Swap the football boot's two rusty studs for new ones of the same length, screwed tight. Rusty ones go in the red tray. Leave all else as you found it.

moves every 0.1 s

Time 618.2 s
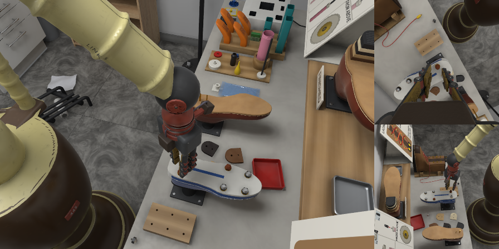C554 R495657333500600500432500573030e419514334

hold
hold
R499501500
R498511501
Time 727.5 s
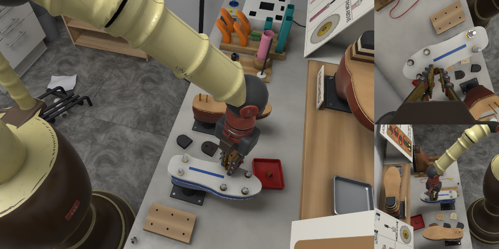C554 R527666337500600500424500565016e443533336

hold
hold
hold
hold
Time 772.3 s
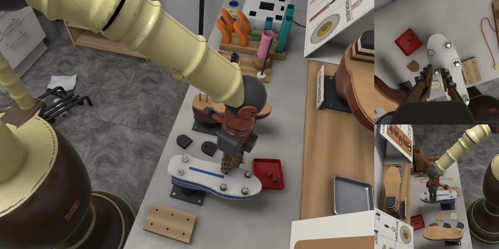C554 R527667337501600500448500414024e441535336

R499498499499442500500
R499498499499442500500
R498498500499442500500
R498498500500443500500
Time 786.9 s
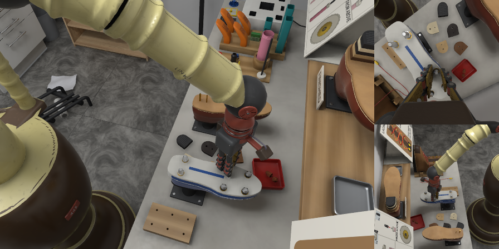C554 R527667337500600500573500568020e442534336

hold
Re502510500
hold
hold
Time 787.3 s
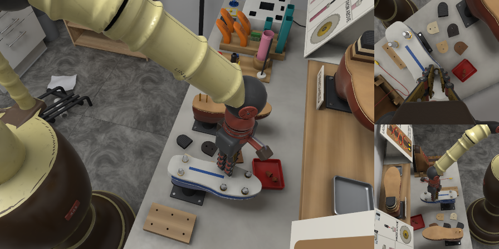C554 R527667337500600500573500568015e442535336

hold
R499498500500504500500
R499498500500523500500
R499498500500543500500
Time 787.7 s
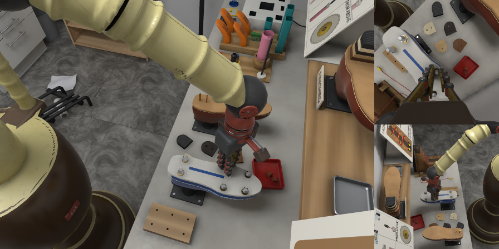C554 R527667337500600499585501553015e442535336

R499498500501555499500
R499498500501558499500
R499498500501558499500
R499498500501558500500
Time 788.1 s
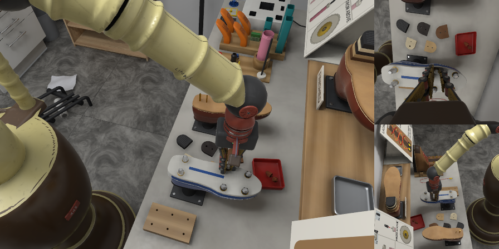C554 R527667337500600499597500476015e442535336

R499498500501558499500
R499498500501558499500
R499498500500557499500
R499498500501557500500
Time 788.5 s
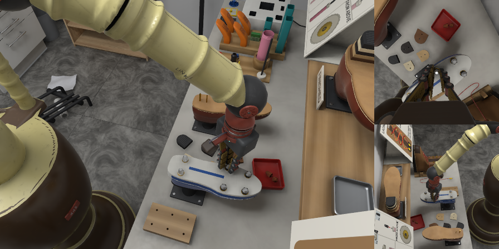C554 R527667337500600499550499414015e442535336

R499498500501558499500
R499498500501558499500
R499498500500558499500
R499498500500558499500
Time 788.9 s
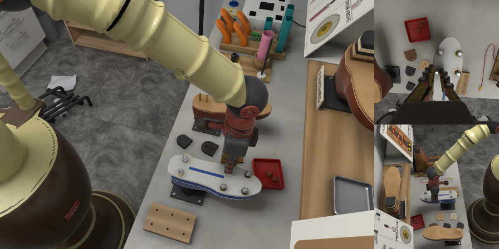C554 R527667337499600499472499404015e443535336

R499498500500558499500
R499498500501557499500
R499498500501557499500
R499498500500555499500
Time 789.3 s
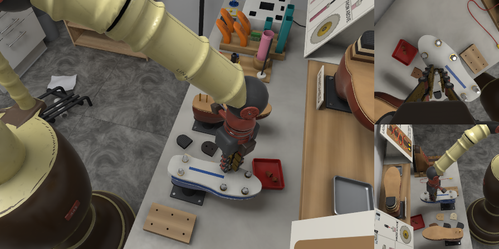C554 R527668337499600500412499453015e443535336

R499498500500542499500
R499498500500526499500
R499498500500517499500
R499498500500515499500
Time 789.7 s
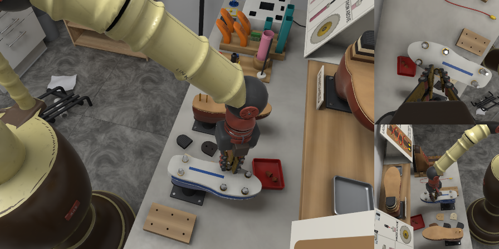C554 R527668337500600500401500488015e442535336

R499498500500515499500
R499498500500515499500
R499498500500515500500
R499498500500515500500
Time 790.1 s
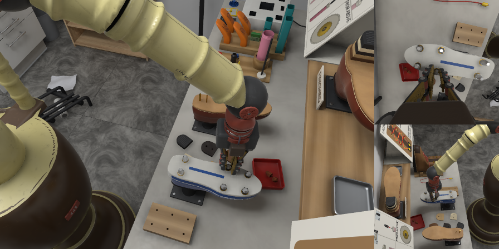C554 R527668337499600500400499509015e442535336

R499498500500515499500
R499498500500515499500
R499498500500516500500
R499498500500516500500
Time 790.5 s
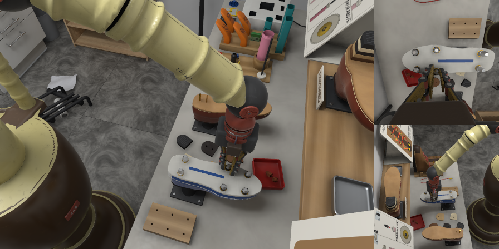C554 R527668337499600499404499528015e443535336

R499498500500511499500
hold
hold
R500498500501501500515
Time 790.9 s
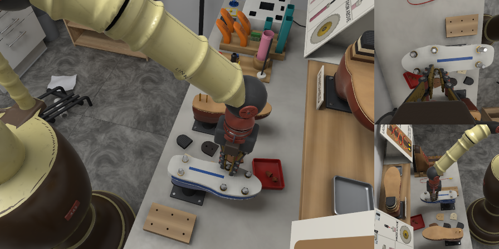C554 R527668337500600499406500534014e442535336

hold
Re500506499
R500498500500500499500
hold
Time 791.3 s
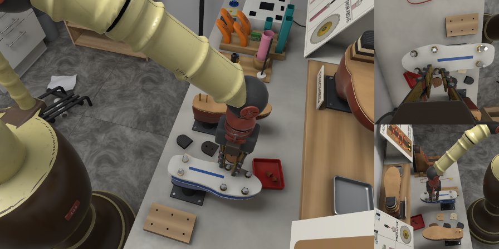C554 R528668337500600500406500535028e442535336

R498498499
R497496499500500499500
R496485499500500497500
R494473499500500494530
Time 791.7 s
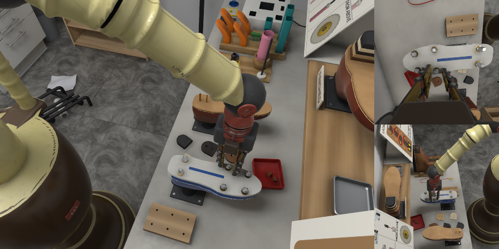C554 R527664337502600500406502535030e440534336

R489469499500500488500
R484474499500500483500
R482478500501500481500
R482478500501500481500
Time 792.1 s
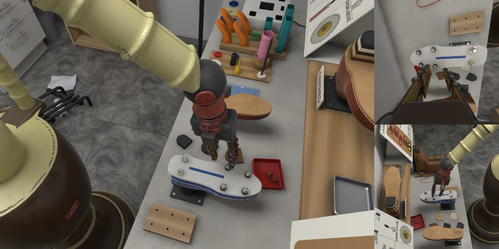C554 R522654337525597500409524535041e423523336

R482480499500500481500
R482481499500500481500
R481481499500500481500
R482481499501500481500
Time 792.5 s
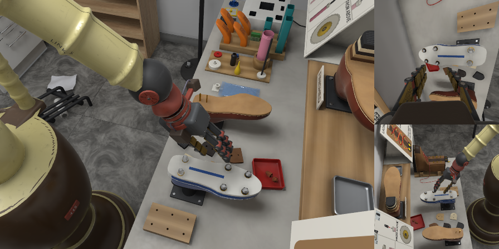C554 R515647337550586500419547535060e404517336

R485484499501500485500
R489489499500500489500
R492491499500500492500
R492492500500500492500
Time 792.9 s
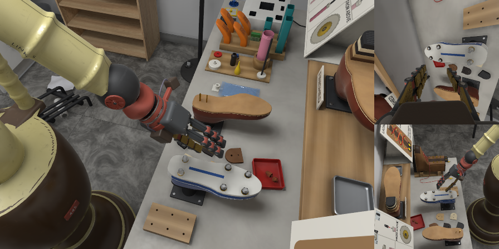C554 R511643337563577501427559535060e393516335

R490490500501500490500
R485487500500500486500
R485485499500500485500
R489490499500500490500
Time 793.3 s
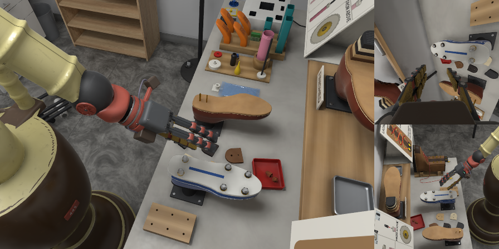C554 R506638337576565501439571535060e383516335

hold
R501499499
hold
hold
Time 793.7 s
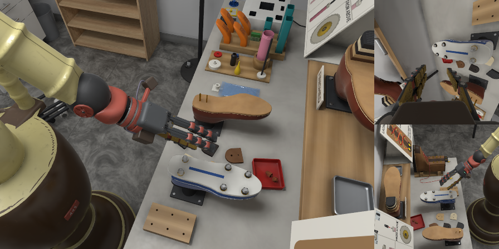C554 R506638337577564501440572535060e382517335

hold
hold
hold
hold
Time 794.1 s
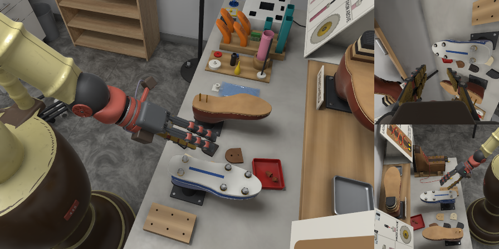C554 R506638337577564501440572535060e382517335

hold
hold
hold
hold
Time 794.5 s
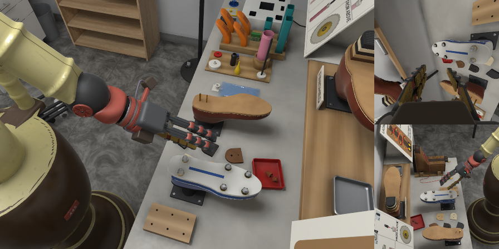C554 R506638337577564501440572535060e382517335

hold
hold
hold
hold
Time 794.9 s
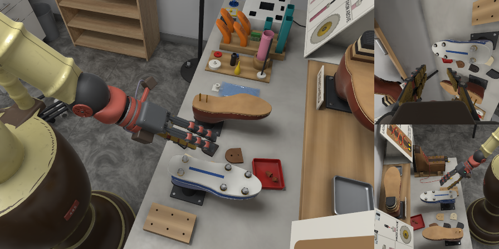C554 R506638337577564501440572535060e382517335

done
